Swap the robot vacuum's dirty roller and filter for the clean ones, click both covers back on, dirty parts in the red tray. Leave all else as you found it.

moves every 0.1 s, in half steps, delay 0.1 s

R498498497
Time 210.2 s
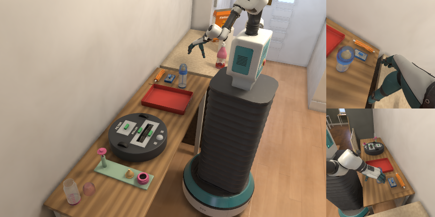C538 R560723691500600500414500551096t515488623i521606624m504606625r487607622l472604602e637624709

R496494509499500503500
R491486528499500505500
R488476555495500512500
R486468580495500519500
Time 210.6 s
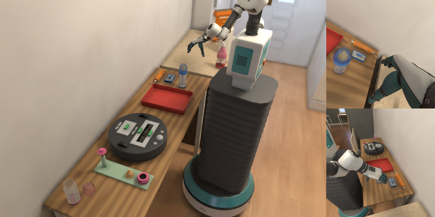C538 R558720697496600499414498551096t515488623i521606624m504606625r487607622l472604602e645629710

R490466594494502526500
R496466597496500530500
R498474580500500528500
R499484554503500521500
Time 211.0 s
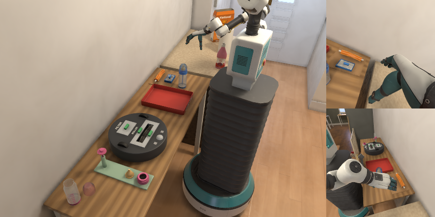C538 R556714716477597495416483552096t515488623i521606624m504606625r487607622l472604602e667652710

R499490538506502515500
R498492533506502515500
R496498530509502516500e519654468
R492502530512504516500e506630466
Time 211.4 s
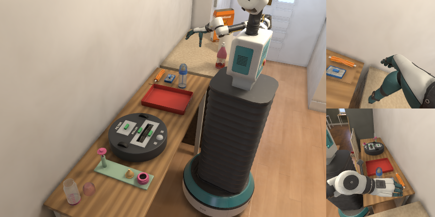C538 R556713724466594499419471552096t515488623i521606624m504606625r487607622l472604602e673678705

R492500530515510514500e491616464
R490496522515516510500e469636454
R486494515513518506500
R485494513510522506500
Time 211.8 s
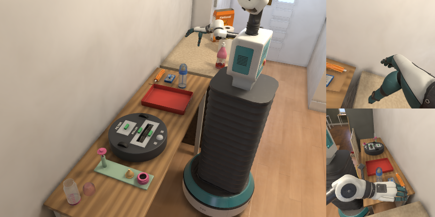C538 R555712730460591512427460555096t515488623i521606624m504606625r487607622l472604602e667705696

R488488519507528505500
R494486522506534506500
R499486522503538505500
R501488518501538506500
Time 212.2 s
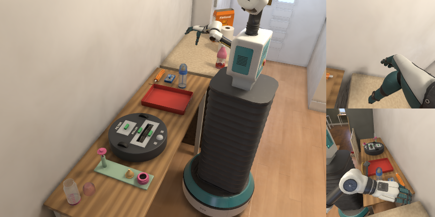C538 R553710735460588524442455568096t515488623i521606624m504606625r487607622l472604602e651724686

R502486515500538507500
R504488511498536508500
R505490509495536507500
R506492506495536507500
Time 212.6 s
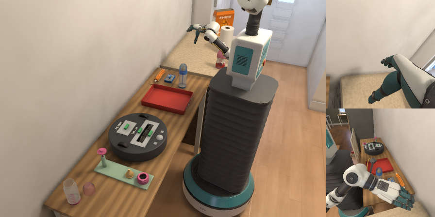C538 R555708738462587532464454581096t515488623i521606624m504606625r487607622l472604602e635732676

R505492504496538509500
R504492500496538509500
R502492496494536510500
R502492492493536508500
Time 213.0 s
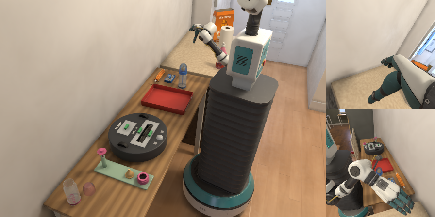C538 R556707739466586538490456589096t515488623i521606624m504606625r487607622l472604602e620735668

R503492489495536507500
R500490484498536508500
R497488479498536508500
R494486478498532508500
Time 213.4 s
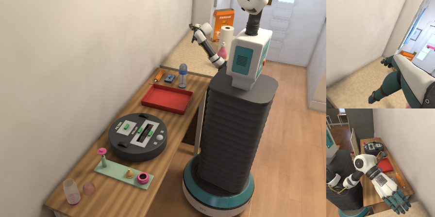C538 R556706737471585544516459590096t515488623i521606624m504606625r487607622l472604602e607735658

R493488481499526505500
R496492486499516503500
R499494491501508502500
hold
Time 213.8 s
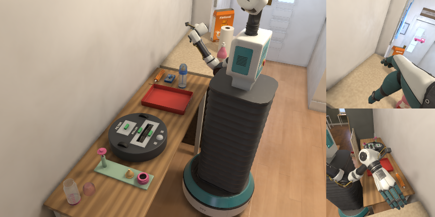C538 R555705734474584547528460587096t515488623i521606624m504606625r487607622l472604602e600733654

hold
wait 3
R500494496
R500492496
hold
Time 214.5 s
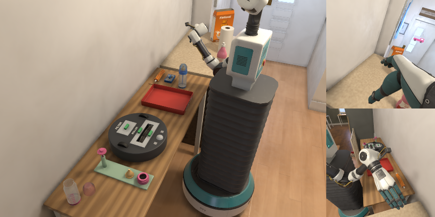C538 R555704734474584547529460587096t515488623i521606624m504606625r487607622l472604602e600733653

hold
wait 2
Ri498500500m500487500r500495501
Ri496500500m500461491r500472499l501485506
Ri495500500m501444468r501440477l505454502
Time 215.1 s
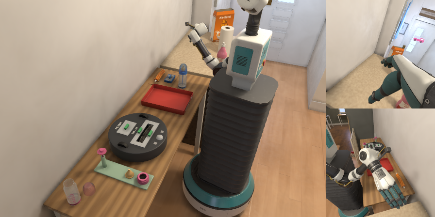C538 R555704734474584547529460587095t515488623i519606624m504590624r487598623l472601604e599733653

Rm502453454r502441452l507437478
Ri498500500m502477460r505466447l506453454
Rm501494479r503492468l504481457
Rr500500492l500500479
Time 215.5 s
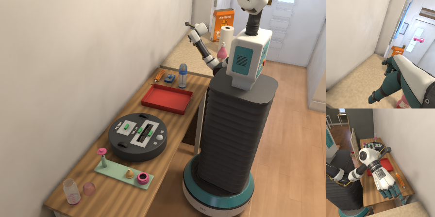C538 R555704734474584547529460587072t515488623i516605624m506544576r490540569l478538567e599733653

Rm500500498r500500498l500501493
Rm500500499r499500498 B500500501
Rl501500498 B499500505
B499501512
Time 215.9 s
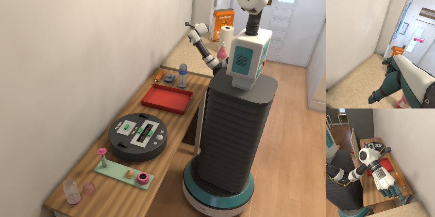C538 R555704734474584547528460587072t515488623i516606624m506544574r490540567l478539560e599733653

B498502519
B497502526
B496503533
B495503540
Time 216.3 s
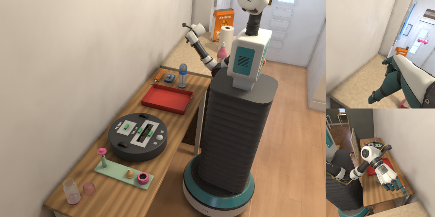C538 R545704728470584545522460589072t515488623i516606624m506544574r490540567l479539560e595733651

B494504546
B493504552
B493504557
B492504563
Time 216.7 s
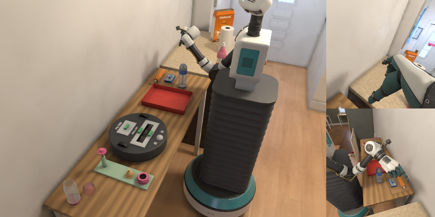C538 R527704713464584540508460591072t515488623i516606624m506544574r490540567l479539560e589733645

B492505568
B491506572
B491506575
B490506579
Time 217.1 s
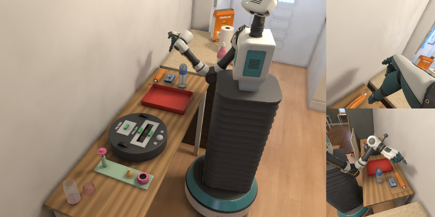C538 R506704689457584532489460591072t515488623i516606624m506544574r490540567l479539560e581733634

B490506582
B489506583
B489506586
B489506586
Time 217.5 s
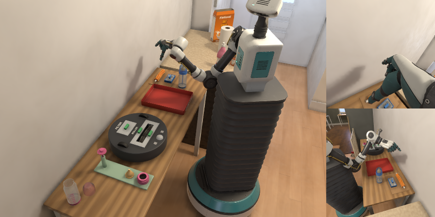C538 R489704656450584520467460586072t515488623i516606624m506544574r490540567l479539560e575733621

B489507587
B489507586
B489506586
B490506584
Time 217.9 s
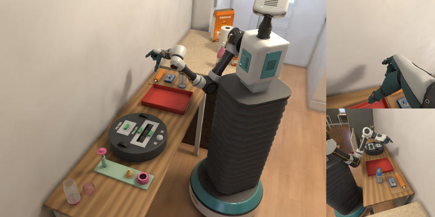C538 R480704617447584507446460574072t515488623i516606624m506544574r490540567l479539560e572733605

B490506582
B490506580
B490505576
B491505573
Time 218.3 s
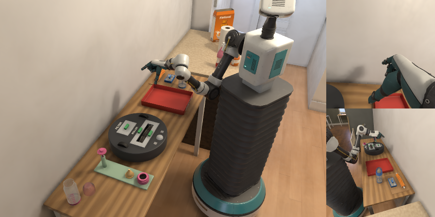C538 R481704581446584494431460560072t515488623i516606624m506544574r490540567l479539560e573733591

B492505569
B492505564
B493505558
B494504552
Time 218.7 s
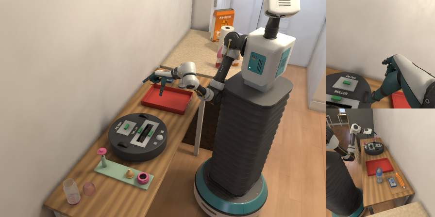C538 R488704553448584484420460545072t515488623i516606624m506544574r490540567l479539560e576733580

B494504547
B495503541
B496503534
B497502527
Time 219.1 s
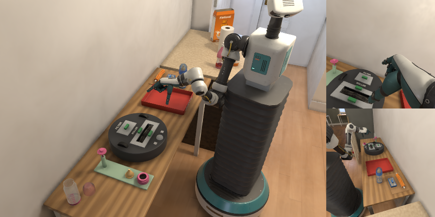C538 R495704535451584478415460535072t515488623i516606624m506544574r490540567l479539560e579733573

B497502521
B498501513
B499500506
hold
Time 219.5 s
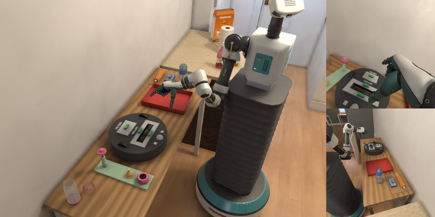C538 R498704529452584476414460531072t515488623i516606624m506544574r490540567l479539560e580733571

R503498501
hold
hold
hold
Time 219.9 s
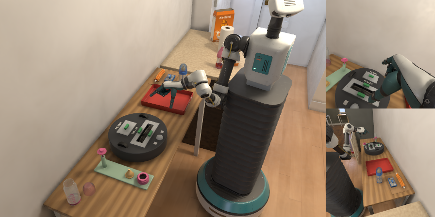C538 R498704529452584476414460531072t515488623i516606624m506544574r490540567l479539560e580733571

R490520499504502491500
R475544496508504482500
R459568494512506472500
R451580491512508470500
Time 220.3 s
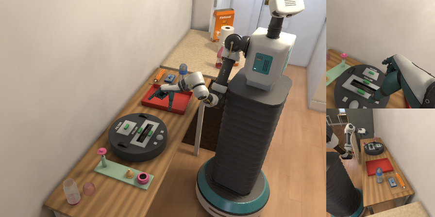C538 R494713529461590481411468532072t515488623i516606624m506544574r490540567l479539560e575732573

R448588491515508466500
R448588491515508466500
R448588491515508466500
R449586492513508467500
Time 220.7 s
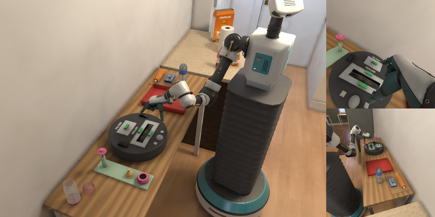C538 R483732527483598493407487535072t515488623i516606624m506544574r490540567l479539560e564727572

R457574493514508471500
R466558494510506478500
R482534497506502487500
hold
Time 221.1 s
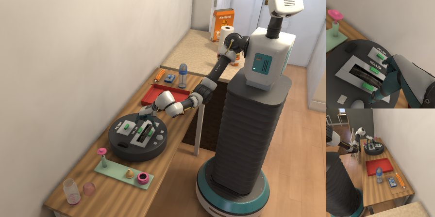C538 R476745526500600501408500538072t515488623i516606624m506544574r490540567l479539560e557721568

hold
hold
hold
R502512499t500505501i500496501
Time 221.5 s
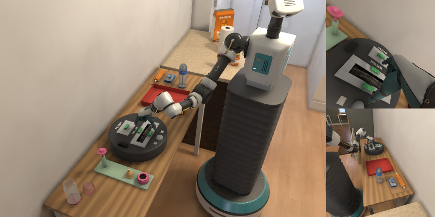C538 R476745527500600500408500538072t515488623i516606624m506544574r490540567l479539560e557721568

R501528497
R501538497t500506501i500495501
R502534499t500507501i500492501
R503520501t500506500
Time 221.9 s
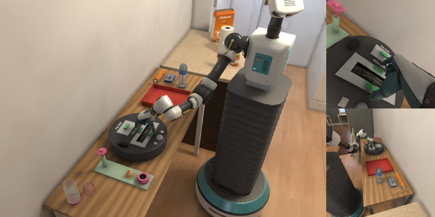C538 R476752526500600501408500538061t515495624i516598625m506544574r490540567l479539560e558722569

R503506501t500505500i500495500
Rt500504500i500496500
Rt500505500i500496500
Rt499505500i499495500
Rt499500500i499496500
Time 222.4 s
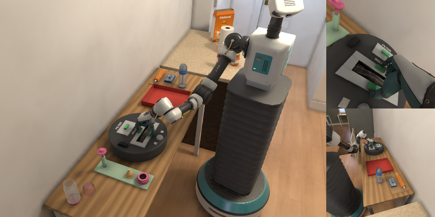C538 R476753526500600500408500538051t515501624i516591626m506544574r490540567l479539560e558722569

Rt500499500i499500500
Rt501514500i501488500m500500499r500501498l500500499
Rt502530498i502474498m500500497r500500497l500500497
Rt502540495i503463494l501500497
Rm500500497r500500497
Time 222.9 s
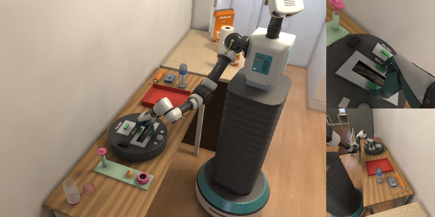C538 R476754526500600500408500538048t515503624i515588626m506544572r490540564l479539557e558722569

Rt502539494i503463493m500500497r500500497l501501498
Rm500500497r500500497l501500498
Rm500500497r500500497l500500498
Rm500500497r500500497l500500498
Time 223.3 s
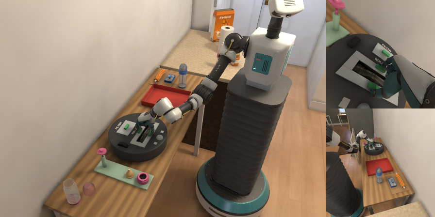C538 R476754526500600500408500538047t515504624i515588625m506544568r490540561l479540555e558722569

R501494502
Rm500500497r500501497l500501498
hold
Rm500500497l500501498
hold
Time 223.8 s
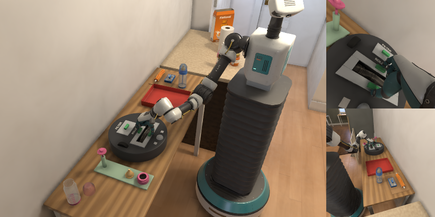C538 R476754526500600500408500538048t515503624i515587625m506544564r490541557l478541552e558722569

Rm500501498r500501499l500501499
R502490503
R502482503
R501472502r499502499
R501464502
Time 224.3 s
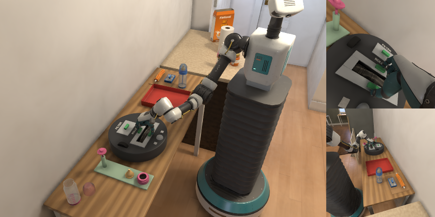C538 R476753526501600501407500538048t516503624i515588625m506545562r490542556l478542551e558722569

R491454505
R479466512
R453474518
R428486528
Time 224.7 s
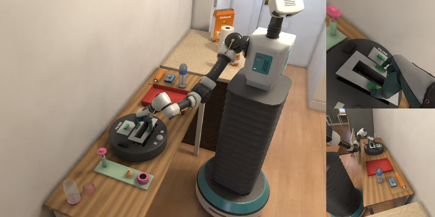C538 R470746528500600500408500538048t515503624i515588625m506545562r490543556l478542551e554718569

R416494535
R416496535
R431500528
R452508521
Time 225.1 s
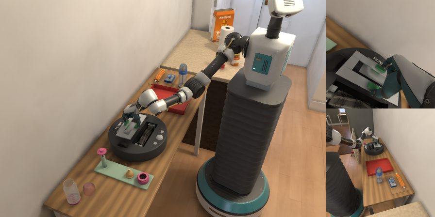C538 R453746535500600501408500538048t515503624i515588625m506545562r490543556l478542551e544709569

R475520512
R491528505
R501524502
hold
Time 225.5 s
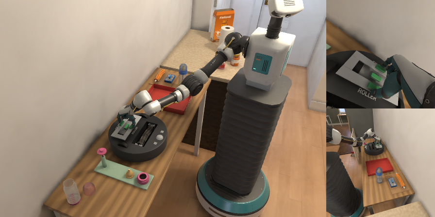C538 R449751536500600500408500538048t515503624i515588625m506545562r490543556l478542551e542707569

R503500501
hold
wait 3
R505494501
hold
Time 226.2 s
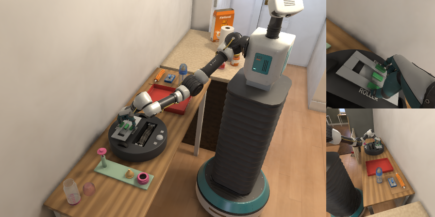C538 R449752536500600500408500538048t515503624i515588625m506545562r490543556l478542551e543707569

hold
hold
R503498501t501520499i501481499
Rt499500500i500499500
R504496500t500498500i500502500
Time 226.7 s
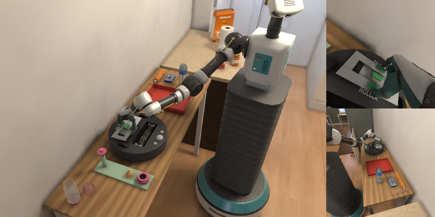C538 R450752536500600500408500538049t515503624i514588625m506545562r490543556l478542551e543707569

R504492500t500496500i500504500
R505474501t501496500i501505500m500499503r500499502l500499501
R507458500500498500500t501498500i501505500m500499507r501497503l500500503
R516462495500488500500i500502500m500499509r500498506l500499503
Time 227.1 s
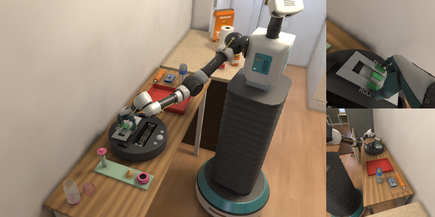C538 R450749536500600500408500538056t515498624i515593625m506544564r490542557l478541552e542707569

R527478491500474500500t500501500m500499507r500499504l501498506
R538492490500466500500m500500505
R539494487498464501500t500501500r500500502l500500503
R540498486500464500500r500500502l500500502
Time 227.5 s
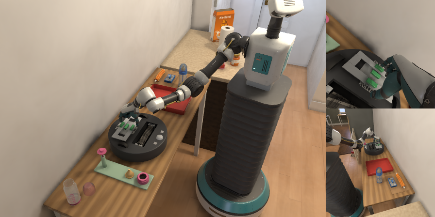C538 R455746534500600500402500521055t515499624i515594625m506543573r490540562l478539557e546715575

R540498486500464500500m500500501r500500502
R540498486499464498500r500500502
R539496484499464498500r500500502l501500501
R538496485500464500500r500500502
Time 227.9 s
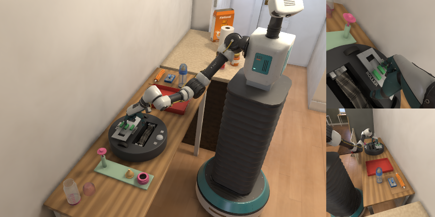C538 R463746531500600500400500495055t515499624i515594625m506543574r490540564l478539559e549721581

R540498486500464500500
R539498487500464500500
R539496487497464499500
R538496485497464499500
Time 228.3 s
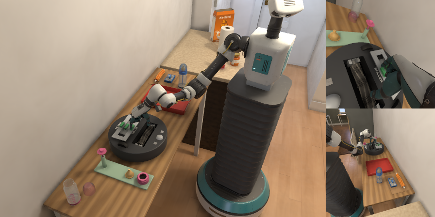C538 R470746528500600501405500470055t515499624i515594625m506543574r490540566l479539560e551724587

R537496488500466500500
R526496492500478500500
hold
hold
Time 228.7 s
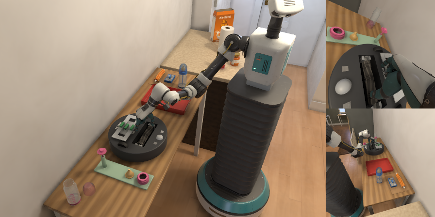C538 R476746526500600500412500452055t515499624i515594625m506543574r490540566l479539560e552726590

hold
hold
R502510499t500506500i500495500
R501526497
R503538498i501495500
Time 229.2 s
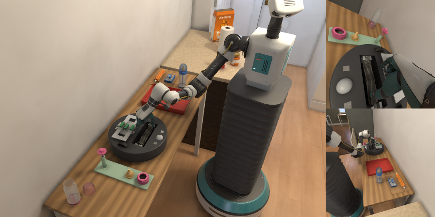C538 R476748526500600500412500452051t515502624i515592625m506543574r490540566l479539560e553726590

R503540498t500505500i501495500
R503542501t500501500i500499500
R503542501t500514500i500487500m500500499r500500499l500500499
R503538501t500503500i500497500m500501500r500500501l500499500
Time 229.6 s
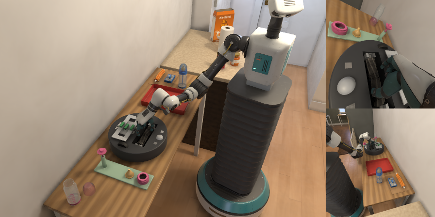C538 R476757525500600500412500452044t515507624i515587625m506543574r490540566l479539560e555728590

R504530500t501515499i501484499m500500499r500500499l500500499
R503518501t499497500i500504500m500500501r500500501l500500501
hold
Rt498496500i501505500
